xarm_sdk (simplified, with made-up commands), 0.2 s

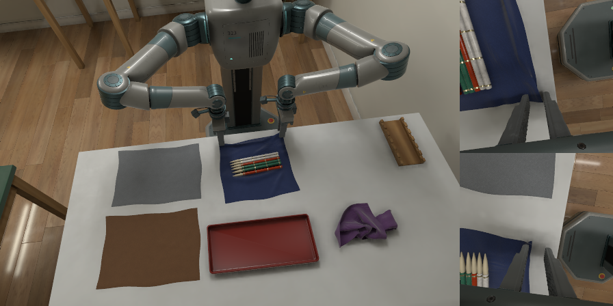R 443 -155 892, 6 0 -100, -100 2 -6, 30. L 440 109 891, 6 0 -100, -100 2 -6, 26. Base. Camera 1136 -133 1934, -51 1 -86, 11 99 -6
right.set_servo_cartesian([442.5, -155.0, 892.0, -176.7, -0.2, -91.0])
right.set_gripper_position(197)
left.set_servo_cartesian([439.5, 108.9, 891.4, -176.7, 0.0, -90.9])
left.set_gripper_position(171)
base.move(0.0, 0.0, 0.0)

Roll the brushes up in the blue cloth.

right.set_servo_cartesian([439.1, -153.4, 903.1, -179.8, 0.0, -90.9])
left.set_servo_cartesian([438.9, 107.2, 902.5, -179.8, -0.1, -90.9])
base.move(0.0, -0.1, 0.0)
